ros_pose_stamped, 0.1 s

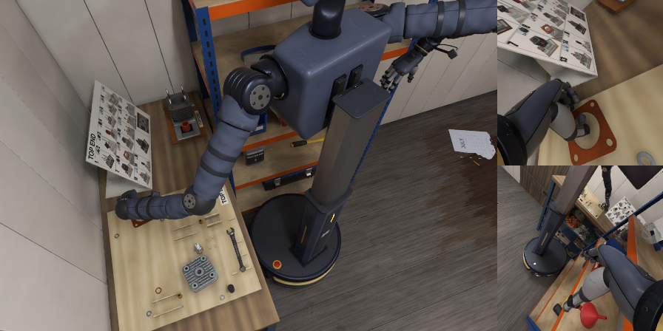R 17 -467 241, 0 0 -100, 13 99 0, 96, tips 15 -12 123, 21 106 124, 4 106 125, -13 107 122, -28 104 102. L 307 619 5, 2 0 -100, -99 13 -2, 14, tips 17 -26 106, 18 -67 108, 6 -43 75, -10 -40 66, -22 -39 60. Base. Camera -428 561 1135, 46 -30 -83, -59 -81 -4
right_pose: {position: {x: 0.0166, y: -0.4666, z: 0.2413}, orientation: {x: -0.066, y: -0.998, z: -0.002, w: 0.001}}
right_gripper: {position: 0.0960}
right_thumb: {thumb_x: 0.0150, thumb_y: -0.0120, thumb_z: 0.1231}
right_index: {index_x: 0.0211, index_y: 0.1057, index_z: 0.1242}
right_middle: {middle_x: 0.0040, middle_y: 0.1062, middle_z: 0.1253}
right_ring: {ring_x: -0.0125, ring_y: 0.1067, ring_z: 0.1216}
right_little: {little_x: -0.0281, little_y: 0.1044, little_z: 0.1022}
left_pose: {position: {x: 0.3072, y: 0.6191, z: 0.0045}, orientation: {x: -0.661, y: 0.750, z: -0.008, w: 0.005}}
left_gripper: {position: 0.0140}
left_thumb: {thumb_x: 0.0172, thumb_y: -0.0261, thumb_z: 0.1062}
left_index: {index_x: 0.0176, index_y: -0.0669, index_z: 0.1075}
left_middle: {middle_x: 0.0060, middle_y: -0.0431, middle_z: 0.0747}
left_ring: {ring_x: -0.0097, ring_y: -0.0399, ring_z: 0.0664}
left_little: {little_x: -0.0216, little_y: -0.0390, little_z: 0.0600}
base: {forward: 0.0000, left: 0.0000, turn_left: 0.000}

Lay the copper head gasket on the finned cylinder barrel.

right_pose: {position: {x: 0.0170, y: -0.4660, z: 0.2417}, orientation: {x: -0.066, y: -0.998, z: -0.002, w: 0.001}}
right_thumb: {thumb_x: 0.0149, thumb_y: -0.0119, thumb_z: 0.1231}
right_index: {index_x: 0.0211, index_y: 0.1056, index_z: 0.1243}
right_middle: {middle_x: 0.0039, middle_y: 0.1062, middle_z: 0.1253}
left_pose: {position: {x: 0.3066, y: 0.6193, z: 0.0023}, orientation: {x: -0.661, y: 0.750, z: -0.008, w: 0.005}}
left_gripper: {position: 0.0078}
left_thumb: {thumb_x: 0.0172, thumb_y: -0.0306, thumb_z: 0.1062}
left_index: {index_x: 0.0175, index_y: -0.0620, index_z: 0.1075}
left_middle: {middle_x: 0.0060, middle_y: -0.0432, middle_z: 0.0748}
left_ring: {ring_x: -0.0105, ring_y: -0.0400, ring_z: 0.0660}
left_little: {little_x: -0.0214, little_y: -0.0390, little_z: 0.0601}
